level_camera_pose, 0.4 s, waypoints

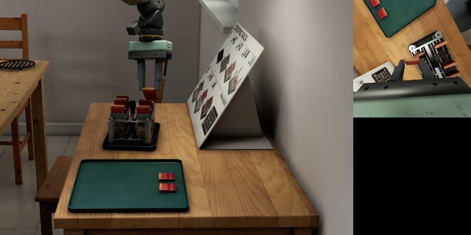R -65 396 1460, 0 95 -30, -91 13 39, 37. Base. Camera 564, 1 31 95, 100 -2 0
R484599615500595470409513539037 B500500500

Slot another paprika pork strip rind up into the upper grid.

R481601633498586450402509520035
